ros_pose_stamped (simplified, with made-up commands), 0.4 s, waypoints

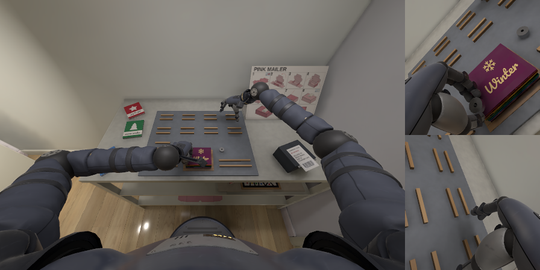R 679 -151 90, 1 1 -100, 71 70 2, 96, tips 15 -9 124, 24 102 126, 6 102 125, -10 40 66, -21 39 59. L 411 67 74, 0 0 -100, -98 20 0, 22, tips 14 -27 124, 24 -64 125, 7 -64 126, -10 -40 66, -22 -39 60. Base. Head 0 52. Camera 125 0 615, 61 0 -79, 0 -100 0
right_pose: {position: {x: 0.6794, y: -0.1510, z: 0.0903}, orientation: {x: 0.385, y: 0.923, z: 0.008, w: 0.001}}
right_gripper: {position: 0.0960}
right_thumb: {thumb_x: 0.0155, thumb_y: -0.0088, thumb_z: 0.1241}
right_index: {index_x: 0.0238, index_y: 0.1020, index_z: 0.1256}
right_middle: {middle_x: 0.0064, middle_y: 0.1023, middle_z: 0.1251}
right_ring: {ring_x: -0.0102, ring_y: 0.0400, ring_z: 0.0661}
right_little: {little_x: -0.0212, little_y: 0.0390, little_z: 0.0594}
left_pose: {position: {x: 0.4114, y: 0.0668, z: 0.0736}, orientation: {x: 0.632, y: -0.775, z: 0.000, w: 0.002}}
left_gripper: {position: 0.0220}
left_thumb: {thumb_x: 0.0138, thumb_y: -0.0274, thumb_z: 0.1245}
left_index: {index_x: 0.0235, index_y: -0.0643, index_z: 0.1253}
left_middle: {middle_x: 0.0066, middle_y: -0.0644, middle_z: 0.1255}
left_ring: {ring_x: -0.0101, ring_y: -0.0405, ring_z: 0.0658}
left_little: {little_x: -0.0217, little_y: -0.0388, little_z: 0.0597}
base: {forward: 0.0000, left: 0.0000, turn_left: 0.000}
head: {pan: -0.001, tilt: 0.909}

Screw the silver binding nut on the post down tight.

right_pose: {position: {x: 0.6795, y: -0.1509, z: 0.0902}, orientation: {x: 0.385, y: 0.923, z: 0.007, w: 0.001}}
right_thumb: {thumb_x: 0.0156, thumb_y: -0.0088, thumb_z: 0.1241}
right_index: {index_x: 0.0237, index_y: 0.1023, index_z: 0.1256}
right_middle: {middle_x: 0.0064, middle_y: 0.1021, middle_z: 0.1250}
right_ring: {ring_x: -0.0102, ring_y: 0.0400, ring_z: 0.0662}
right_little: {little_x: -0.0209, little_y: 0.0390, little_z: 0.0594}
left_pose: {position: {x: 0.4111, y: 0.0665, z: 0.0740}, orientation: {x: 0.787, y: -0.617, z: -0.002, w: 0.001}}
left_gripper: {position: 0.0041}
left_thumb: {thumb_x: 0.0167, thumb_y: -0.0373, thumb_z: 0.1217}
left_index: {index_x: 0.0235, index_y: -0.0589, index_z: 0.1243}
left_middle: {middle_x: 0.0057, middle_y: -0.0608, middle_z: 0.1237}
left_ring: {ring_x: -0.0101, ring_y: -0.0405, ring_z: 0.0628}
left_little: {little_x: -0.0207, little_y: -0.0388, little_z: 0.0567}
head: {pan: -0.001, tilt: 0.907}
